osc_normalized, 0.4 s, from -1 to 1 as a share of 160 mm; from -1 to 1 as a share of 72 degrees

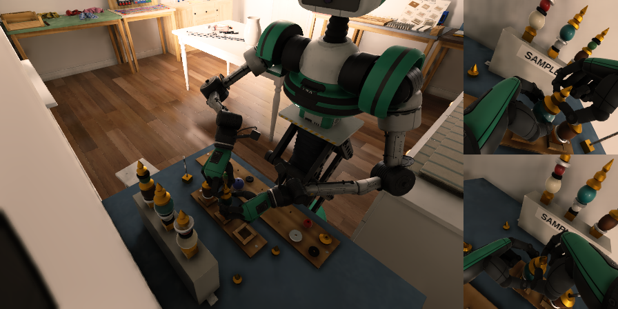R 495 14 133, -3 27 -96, 98 21 3, 10, tips 17 29 107, 18 63 108, 7 43 66, -10 40 58, -21 40 53. L 496 18 95, 31 -89 -33, -94 -33 1, 38, tips 15 -16 124, 23 -70 126, 6 -69 125, -10 -43 56, -22 -42 51. Base. Camera 797 381 702, -50 -56 -66, -75 66 1

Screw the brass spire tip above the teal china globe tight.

[0.005, 0.001, 0.004, -0.001, -0.001, -0.434, 0.84, -0.006, -0.080, 0.038, -0.016, 0.086, 0.036, 0.000, 0.000, 0.010, 0.000, -0.002, 0.010, -0.002, -0.007, 0.006, 0.000, 0.000, 0.000, 0.000, 0.000, 0.000, 0.51, 0.000, 0.000, 0.000, 0.000, 0.000, 0.000, 0.000, 0.000, 0.000, 0.000, 0.000, 0.000, 0.000, 0.000, 0.000, 0.000, 0.000, 0.000]
